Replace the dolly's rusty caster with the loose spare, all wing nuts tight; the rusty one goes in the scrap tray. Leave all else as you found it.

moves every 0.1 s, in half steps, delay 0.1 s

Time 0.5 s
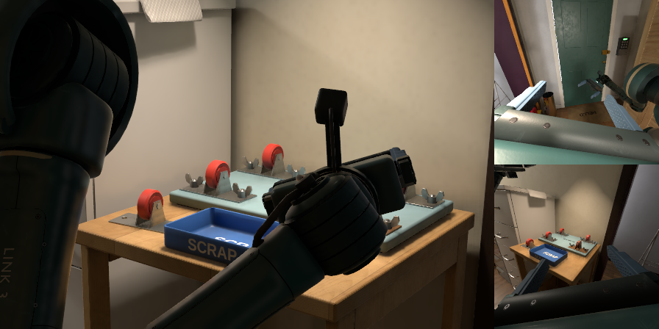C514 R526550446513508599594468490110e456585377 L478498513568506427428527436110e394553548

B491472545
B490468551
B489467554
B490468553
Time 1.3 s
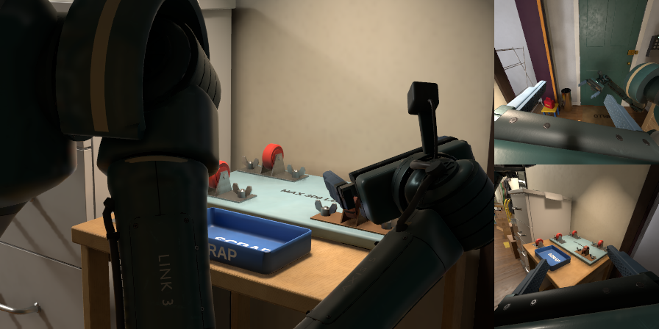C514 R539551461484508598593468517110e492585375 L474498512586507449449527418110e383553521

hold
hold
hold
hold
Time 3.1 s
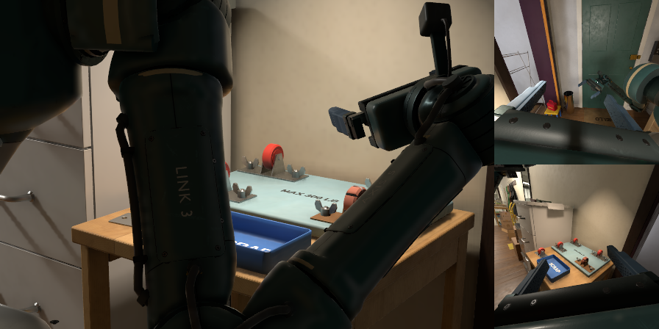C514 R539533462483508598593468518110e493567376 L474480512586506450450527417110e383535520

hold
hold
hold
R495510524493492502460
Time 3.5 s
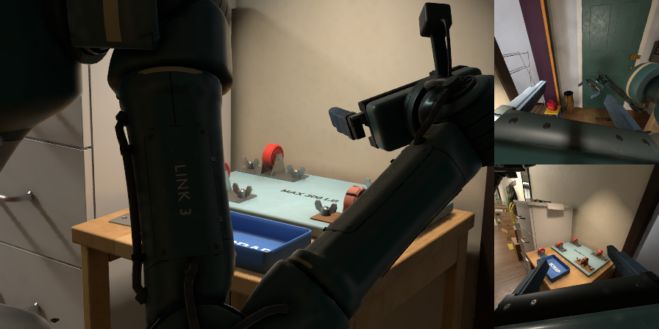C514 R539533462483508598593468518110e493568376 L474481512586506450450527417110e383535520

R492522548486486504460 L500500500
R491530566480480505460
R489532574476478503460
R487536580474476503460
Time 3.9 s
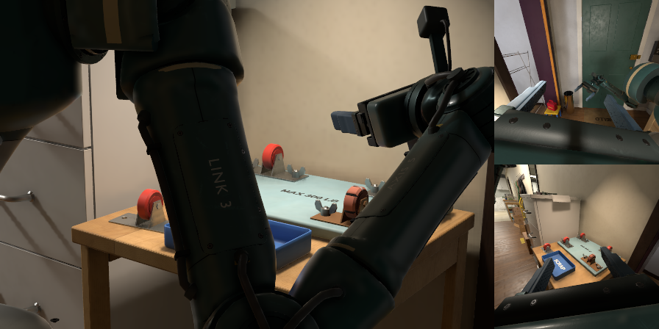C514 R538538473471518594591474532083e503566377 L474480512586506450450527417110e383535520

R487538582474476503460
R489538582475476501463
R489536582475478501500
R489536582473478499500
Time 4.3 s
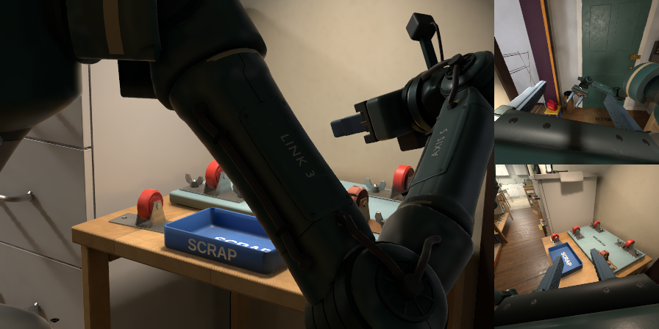C514 R535547493453536581582484555043e530558387 L474481512587506450450527417110e383535520

R489536580472478496500
R492538577468484489500
R494538571463488483500
R498534564462492479500e564430587
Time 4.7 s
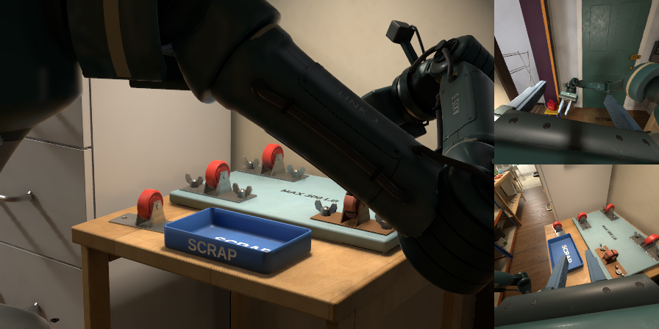C514 R533554508446553566574493567033e545549399 L474481512587506450450527417110e383535520

R503530553465496477500e538456590
R503528549467498478500e514488596
R501530552466496473500e500502608
R502532559465494469500e487504623
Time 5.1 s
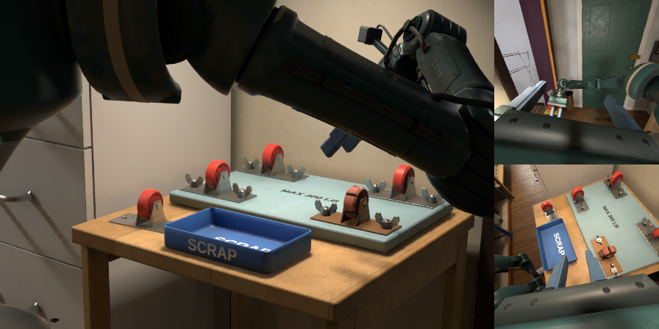C514 R533561519455576546571499571033e554539419 L474481512586506450450527417110e383535520

R502534565464492465500
R501538567466488461500
R502540565466488459500
R504540557469488462500
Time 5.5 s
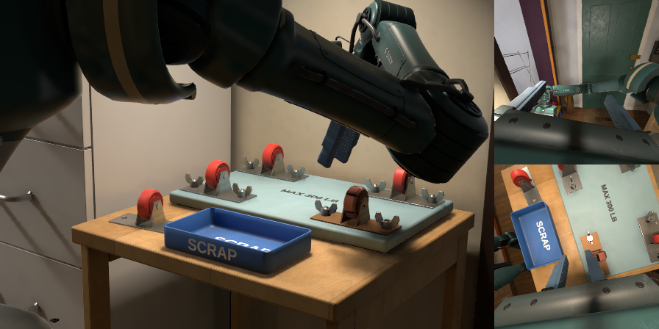C514 R533570535479596517564501577033e547537453 L474480512586506450450527417110e383535520

R503536547476490468500
R503532534481492474500
R503524526487494480500
hold
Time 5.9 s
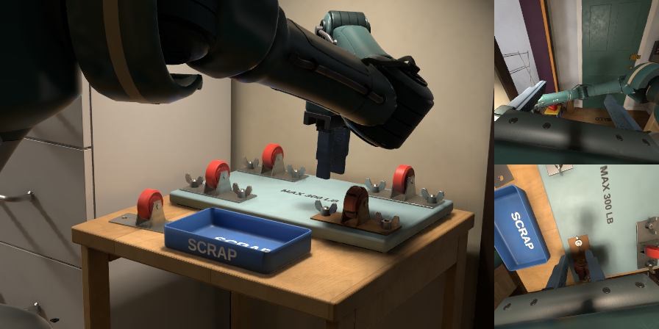C514 R534576542497600501560501580033e540534466 L474481512586506450450527417110e383535520

hold
R500500500500500500500
hold
hold
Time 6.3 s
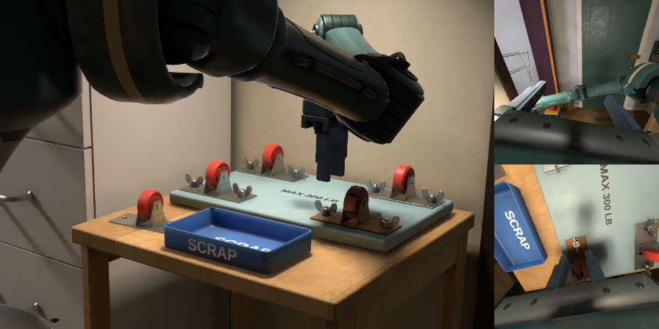C514 R534577543500600500559500581033e538533469 L474481512586506450450527417110e383535520

hold
R501500498
hold
R500510500500500500491
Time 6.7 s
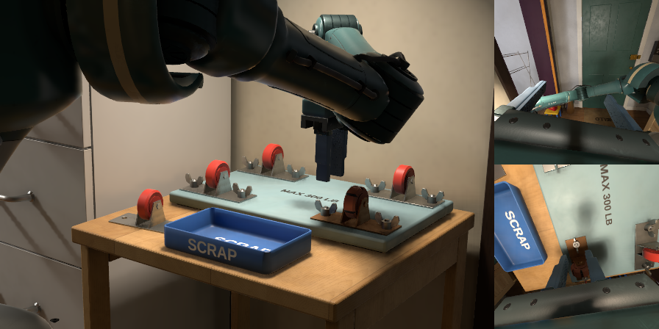C514 R534577543500600500559500581033e538533469 L474481512586506450450527417110e383535520

R494542505
R492566506
R494568505
R498550501
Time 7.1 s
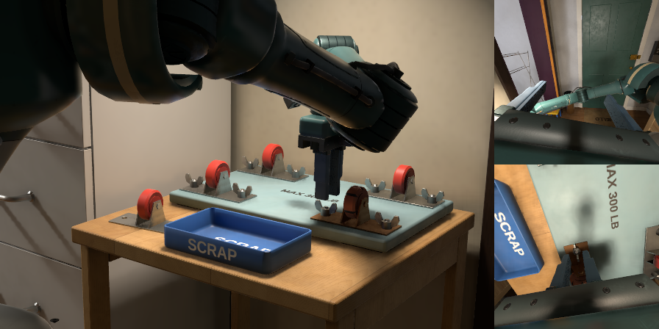C514 R533586544500600500559501581024e536536469 L474481512586506450450527417110e383535520

R500528500
R500510500501500498476
R500502500
R500500500500500500500
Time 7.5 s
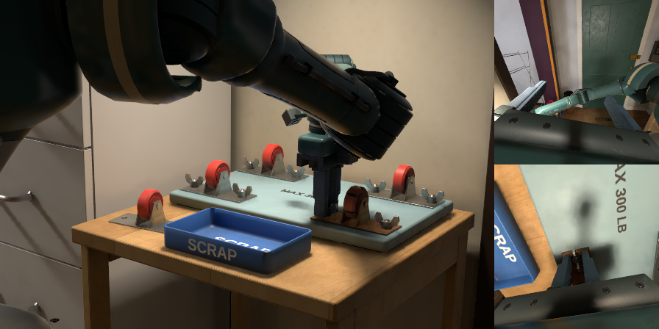C514 R533592544501600500559500581015e535538469 L474481512586506450450527417110e383535520

hold
R500500500500486500500
R500500500500444500500
R500500500500406500500
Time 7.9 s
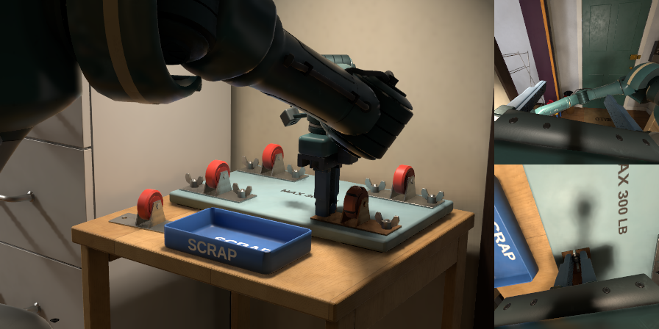C514 R533592544500600500552500586015e535538469 L474481512586506450450527417110e383535520

R500500500502390501500
R500500500502388501500e505494497
R498500499500384500500
R498500499500398500500
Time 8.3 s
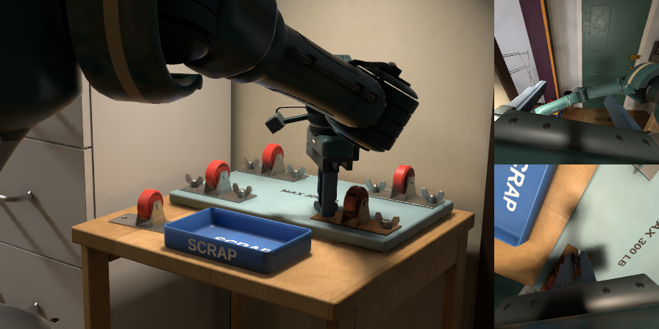C514 R533592544500600500464500593014e536535469 L474480512586506450450527417110e383535520

R498500499500442500500
R499500498500480500500
hold
hold
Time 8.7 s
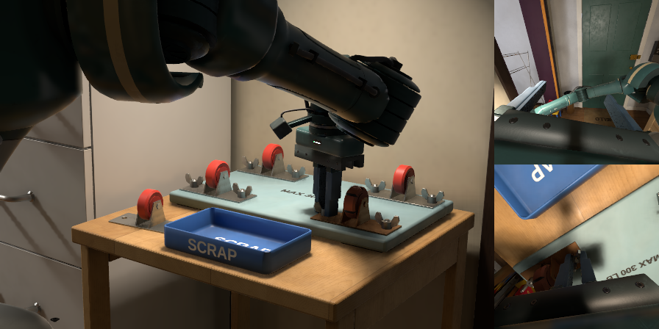C514 R533592544500600500441500581014e537535469 L474481513586506450450527417110e383535520

R499500498500502500510
hold
hold
hold
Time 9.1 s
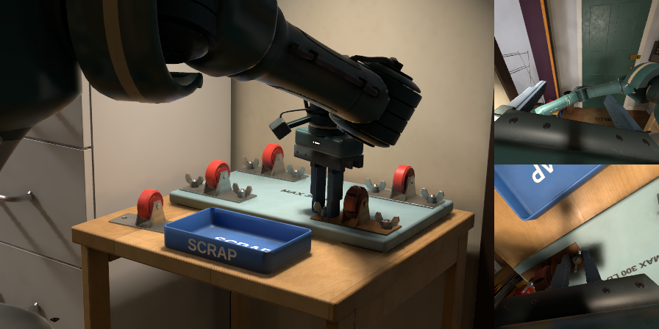C514 R533592544500600500442500581024e537535468 L474480512586506450450527417110e383535520

R502492501500512500500
R500470500500550500500
R501454498499588502476
R502468486498608501500
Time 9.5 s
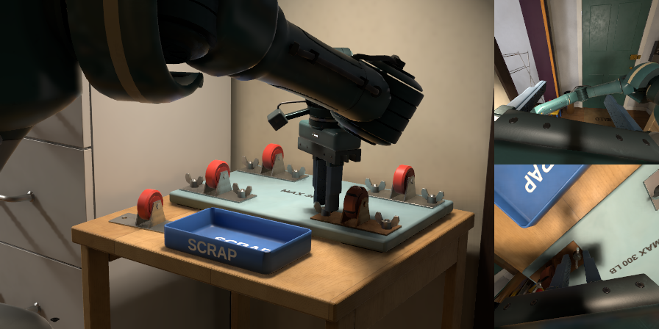C514 R533586544500600500472500596022e538534468 L474480512586506450450527417110e383535520

R505488476498616499500e508518479
R510502472500616500500e508528473
R517506478500602500500
R521518492500560500500
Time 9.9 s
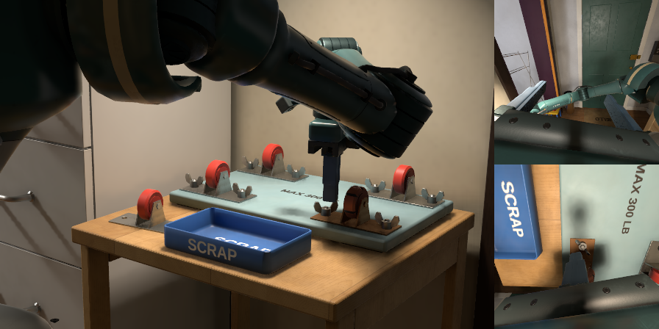C514 R535585538500600500551500586000e540538463 L474480512586506450450527417110e383535520

R523524515
R521518543499502502500
R507506562
R473500559
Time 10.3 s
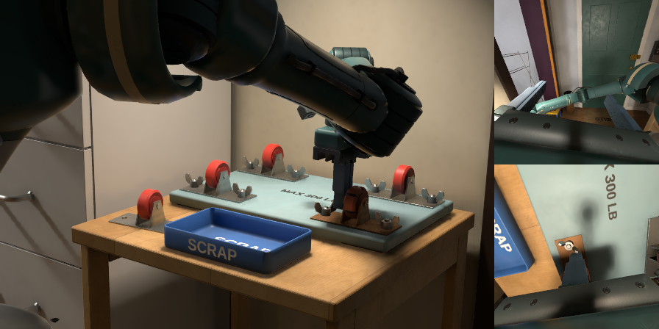C514 R539589546499600500559501581000e534535471 L474480512586506450450527417110e383535520

R444498536
R432498499
R445500459
R482500432500500500500
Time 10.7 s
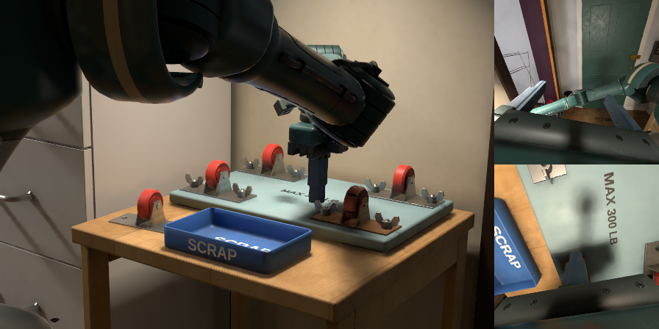C514 R528589548500600500559500581000e531536474 L474481513586506450450527417110e383535520

R519500433
R555500460
R570500495
R560498538
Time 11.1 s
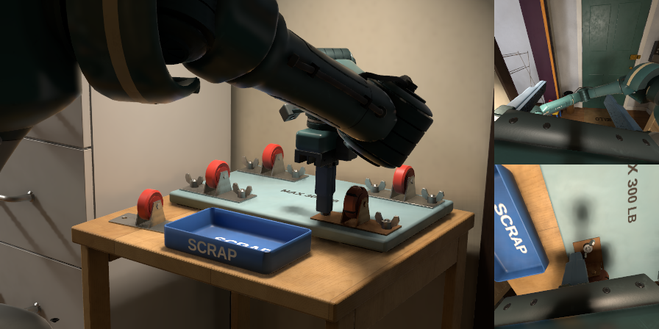C514 R534589538500600500559500581000e539539463 L474480512586506450450527417110e383535520

R528500562
R487500567
R451500548
R430498511e481518507
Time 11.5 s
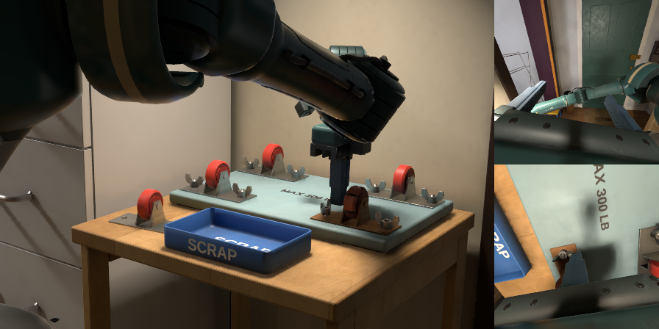C514 R535589550500600499559501581000e531534475 L474481512586506450450527417110e383535520

R436498471
R468500439
R505500431
R546500449
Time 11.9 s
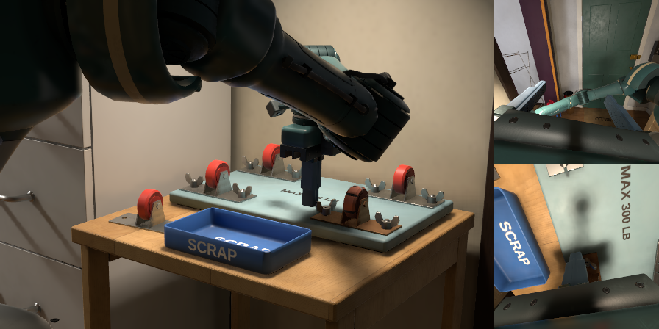C514 R527588542500600500559499581000e534539469 L474480512586506450450527417110e383535520

R566500482
R564500525
R542500558
R501500567
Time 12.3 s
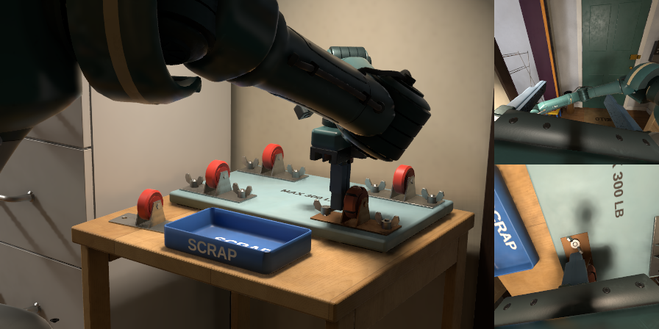C514 R538588541500600500559500581000e539537465 L474480512586506450450527417110e383535520

R461498555
R433498522
R431498486
R457502448e527538451
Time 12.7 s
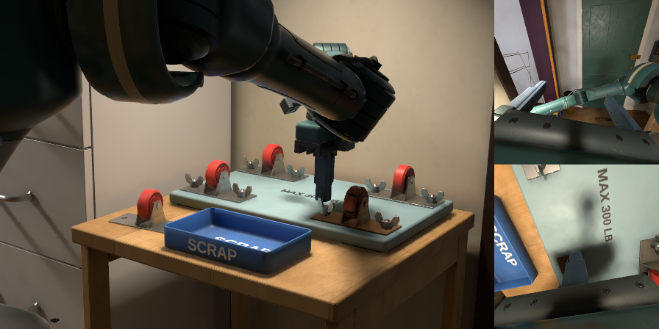C514 R530588550500600500559500581000e531534475 L474481513586506450450527417110e383535520

R488500432
R534500441
R561500468
R570500510
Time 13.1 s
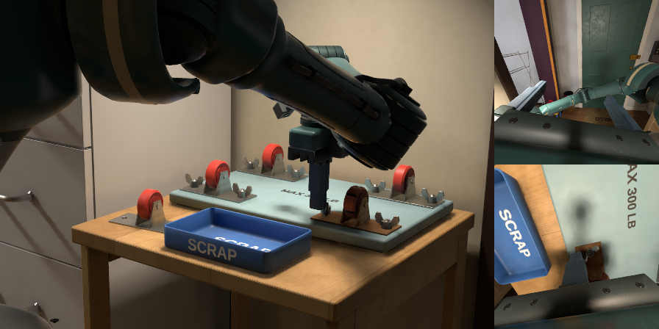C514 R531588538500600500559500581000e538540464 L474480512586506450450527417110e383535520

R551500548
R513498568
R473500563
R440498535
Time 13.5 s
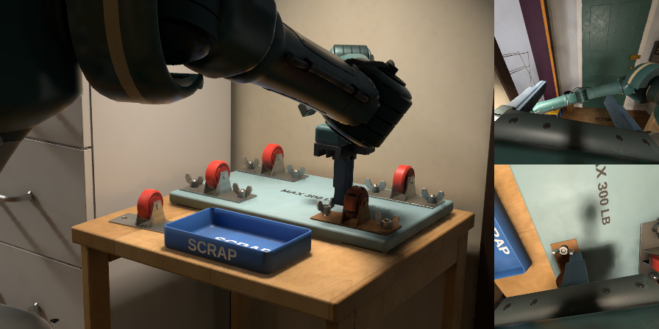C514 R538588547499600499559501581000e535535471 L474481512586506450450527417110e383535520

R429498500
R445500459
R477500435
R521500433e543522439
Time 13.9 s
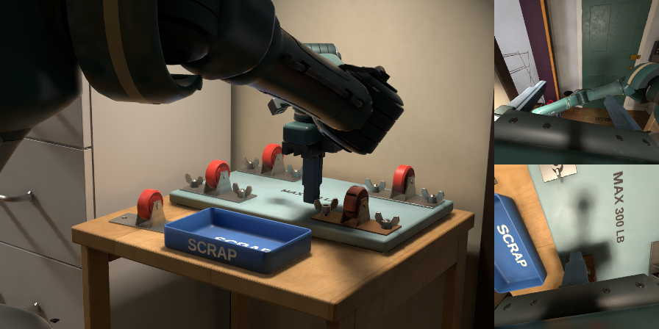C514 R527588545500600500559500581000e533537471 L474481513586506450450527417110e383535520

R554500457
R565502500
R554496528
R530480525
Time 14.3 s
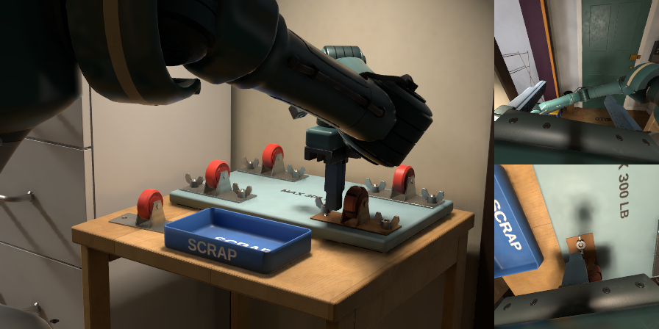C514 R537588540500600500559500581000e539539463 L474480512586506450450527417110e383535520

R510472509
R499480502
R500494500
hold
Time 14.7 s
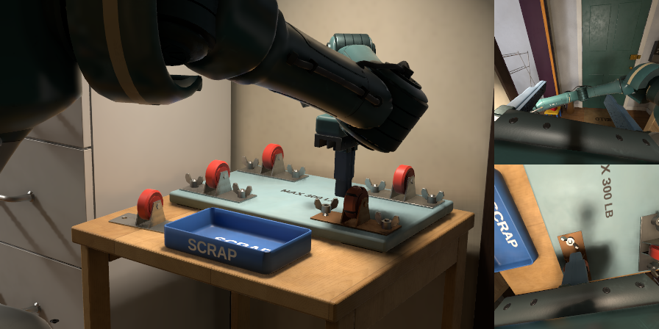C514 R539584542500600500559500581000e538535467 L474480512586506450450527417110e383535520

hold
R484500506500466500524
R470500510500432500500
R469502512501416498500
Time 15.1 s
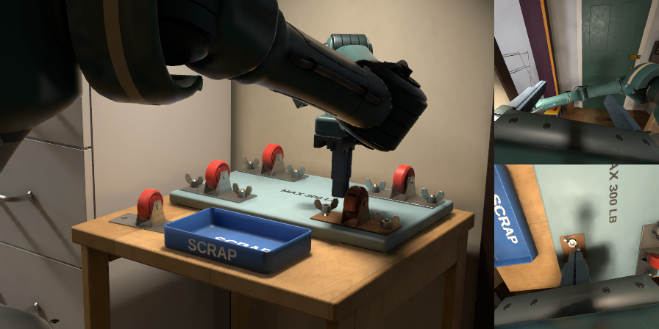C514 R536584543500600500537500593010e538535468 L474480512586506450450527417110e383535520

R479506508502418499500
R488516505502428501500
R498526501500442500500
R500528500500466500500
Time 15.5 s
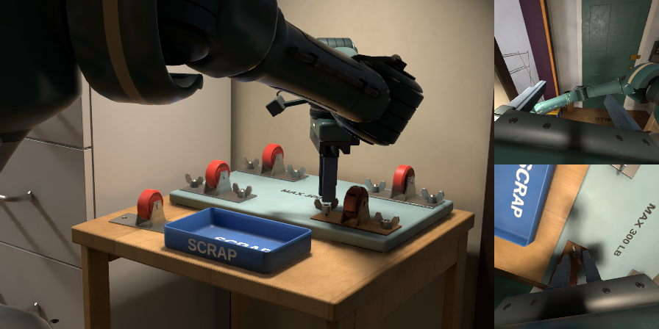C514 R533587544500600500485500599024e537534469 L474480512586506450450527417110e383535520

R501524498500488500500
R500516500
R500506500500500500476
R500502500
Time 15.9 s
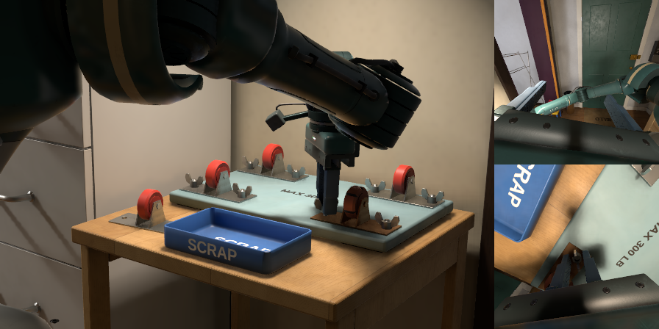C514 R533591544500600500479500598023e537535468 L474481512586506450450527417110e383535520

R500500500
hold
R500500500500498500500
R500494500500482500500
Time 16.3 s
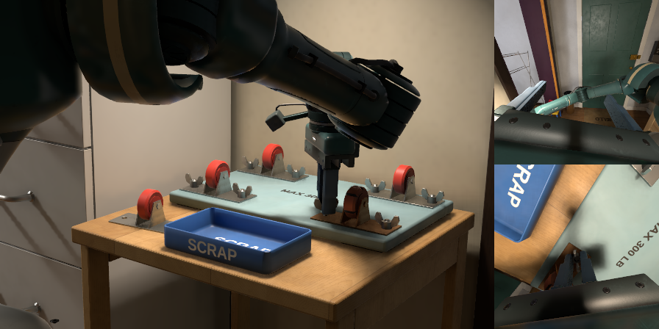C514 R533591544500600500479500598015e537535468 L474481512586506450450527417110e383535520

R500490500500470500500
R500492500500478500500
hold
R500500500500498500500
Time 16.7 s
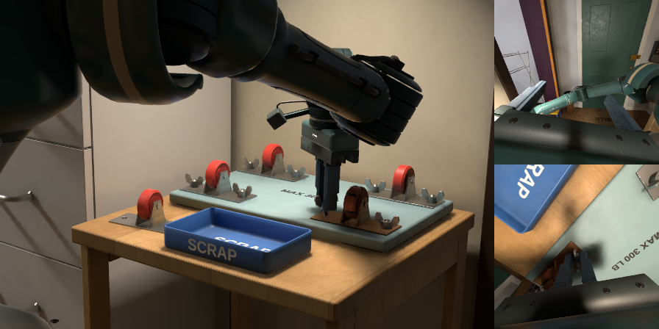C514 R533589544500600500465500594015e537534469 L474480512586506450450527417110e383535520

hold
hold
R500488500500494500500
R502478501500492500500
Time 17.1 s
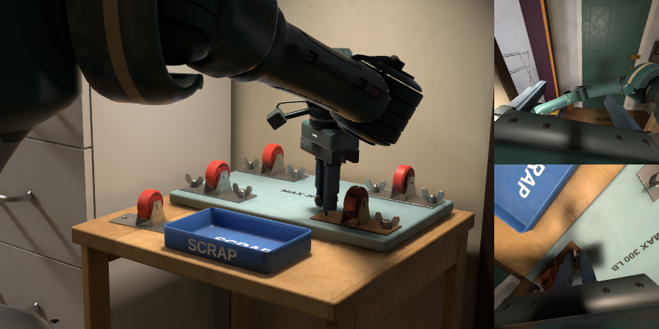C514 R533589544500600500464500593015e537534469 L474481512586506450450527417110e383535520

R508478507500510500500e496496507
R517484513500534500500
R527494520498550499500
R534502527500558500500
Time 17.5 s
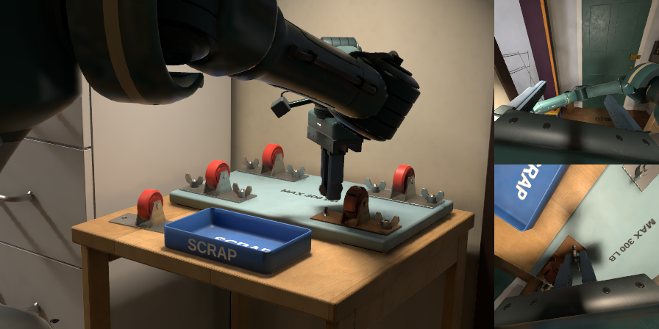C514 R537585546500600500482500598015e536532471 L474480512586506450450527417110e383535520

R534508527500562500500
R533512524500560500500
R527518520500554500500
R518522516501546498500
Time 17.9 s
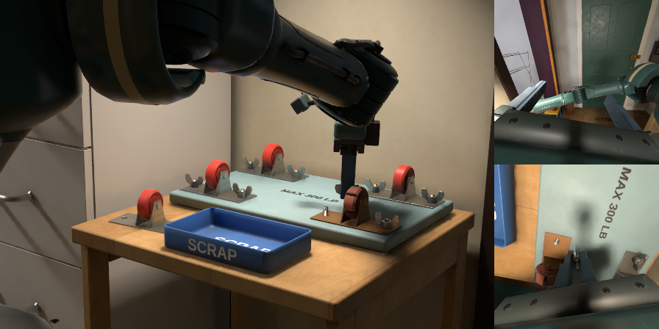C514 R543588551499600499526501597015e530529478 L474481512586506450450527417110e383535520

R510524509501532498500
R503524503502518501500
R502518499
R500510500500502500510
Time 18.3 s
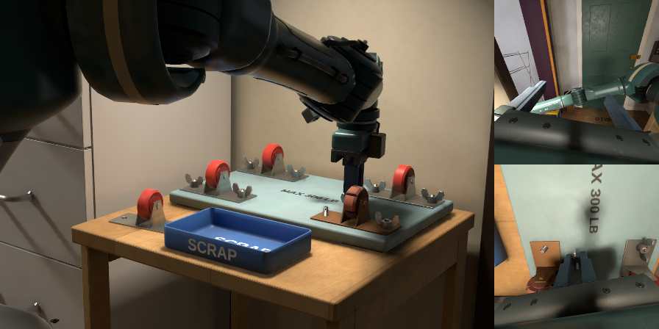C514 R544592552500600500541500591015e528530479 L474481512586506450450527417110e383535520

hold
hold
hold
hold
hold
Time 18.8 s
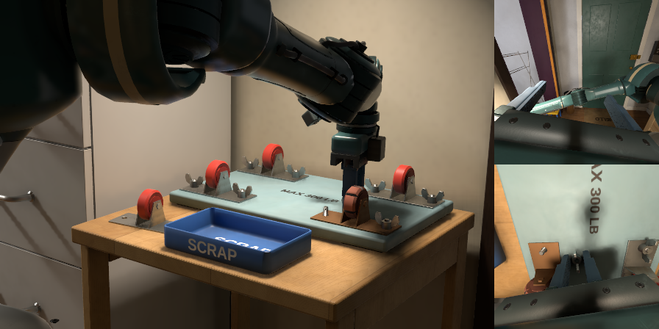C514 R544593553500600500541500591025e527530480 L474481512586506450450527417110e383535520

R500466500500500500508
R501432496500504500500
R506410485500510500500
R513414468500514500500
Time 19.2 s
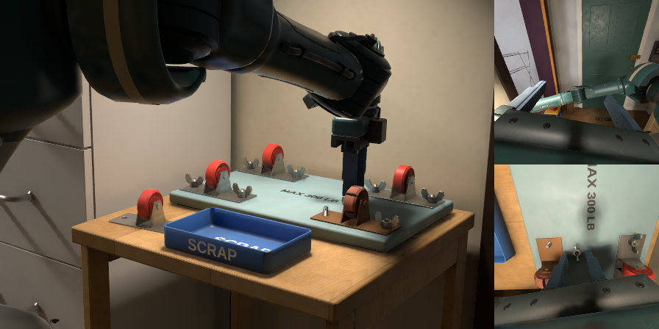C514 R545583552500600500543500590033e530528478 L474480512586506450450527417110e383535520

R526442441500516500500e557508441
R533482416499516502500
R533518416498514501500
R529534429498512499500
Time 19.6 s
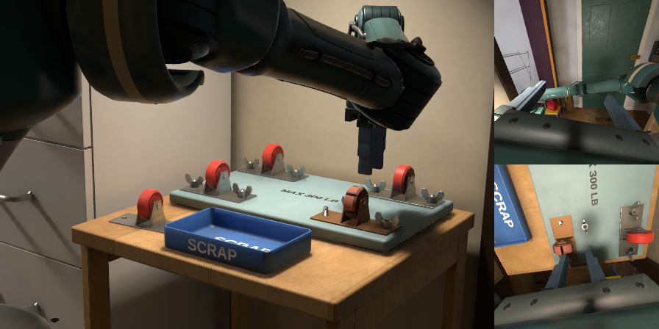C514 R551575536500600500554500584033e544530462 L474480512586506450450527417110e383535520

R521538450500510500500
R514532465499508502500
R507518481
hold
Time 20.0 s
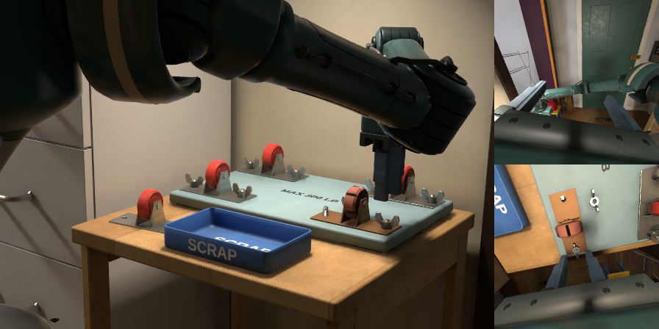C514 R554581529500600500559500581033e548533454 L474480512586506450450527417110e383535520

hold
hold
hold
R500526500500500500491
R498548499
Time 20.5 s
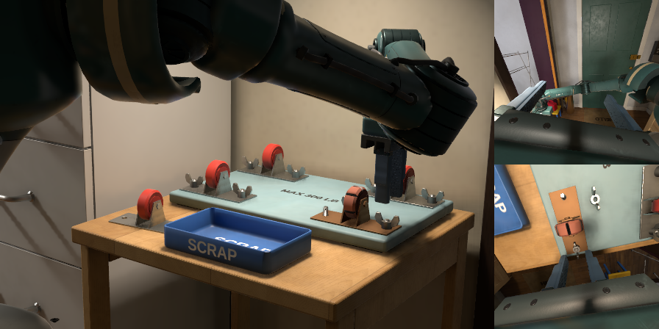C514 R554581529500600500559500581033e548533454 L474480512586506450450527417110e383535520

R498552499
R500540500
R500524500
R500510500500502500476
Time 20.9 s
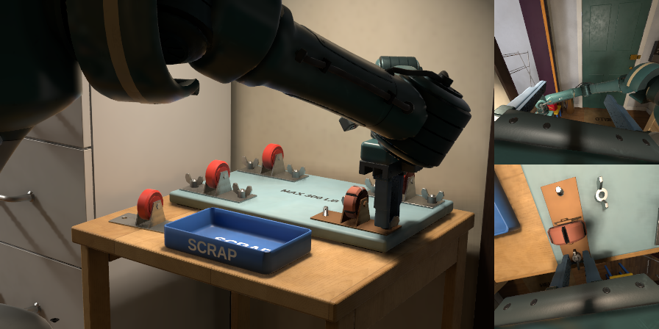C514 R554591528500600500559500581024e547536453 L474481512586506450450527417110e383535520

hold
hold
hold
R500500500500492500500
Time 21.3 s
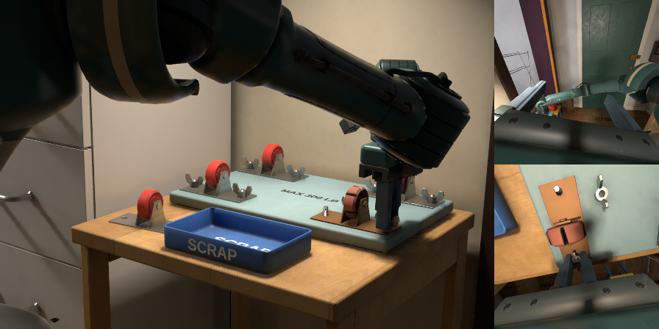C514 R554592528500600500559500581015e547537453 L474480512586506450450527417110e383535520

R500500500501454498500
R500500500501410498500
R500500500500390500500
R500500500500388500500
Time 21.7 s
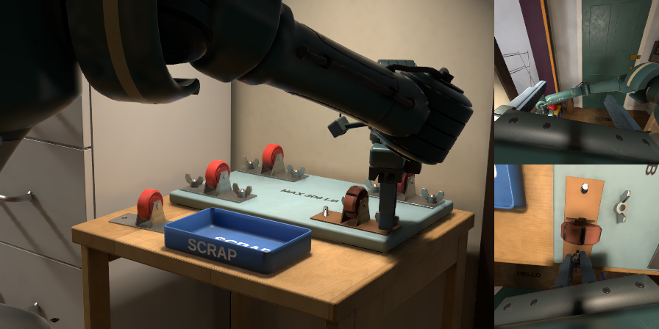C514 R554592528500600500510500600014e548535453 L474481512586506450450527417110e383535520

R500500500500386500500e502496499
R500500500500392500500
R500500500502432501500
R500500500502474501500
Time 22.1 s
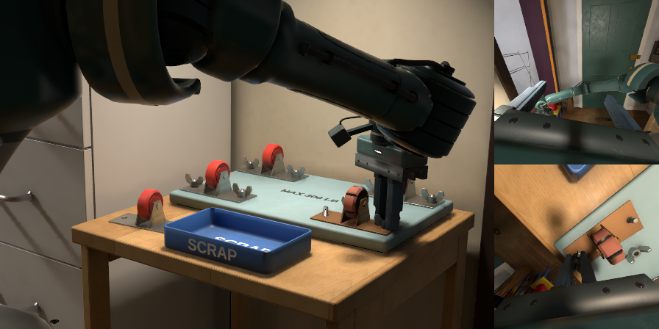C514 R554592528500600500445500584014e548534453 L474481512586506450450527417110e383535520

hold
R500500500500500500500
R500500500500500500510
hold
hold
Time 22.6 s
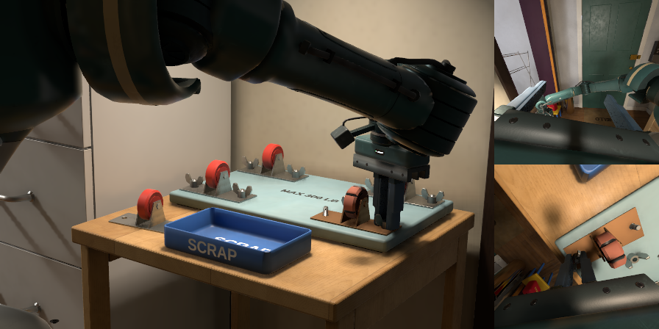C514 R554592528500600500441500581015e548534453 L474480512586506450450527417110e383535520

hold
R500496500500508500500
R500476500500542500500
R501456498500582500476
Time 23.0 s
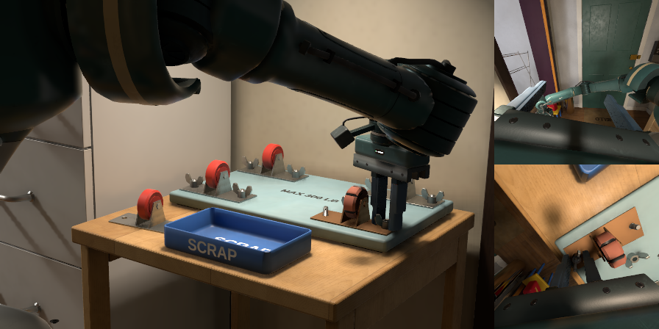C514 R554591528500600500446500584024e548533453 L474481512586506450450527417110e383535520

R501464488500606500500
R503484476500614500500
R510498472499618502500
R515504475499610502500e502514478
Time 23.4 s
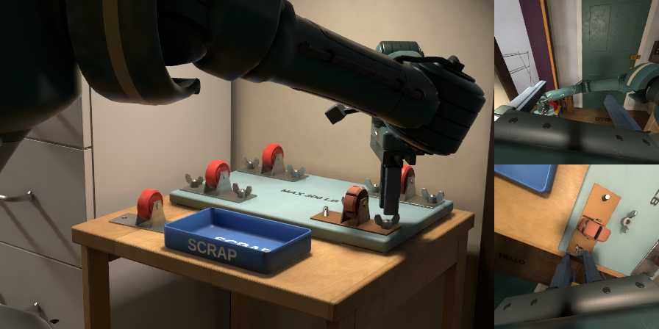C514 R554585526500600500510500599023e550533450 L474481512586506450450527417110e383535520

R522516490499568502500
R522526509500526500500
R522520538
R514508560
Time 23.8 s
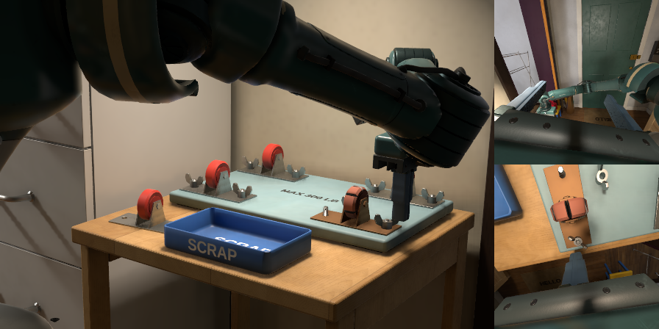C514 R559588524500600500559500581000e550535449 L474480512586506450450527417110e383535520

R480500561
R445498545
R431500507
R439500468
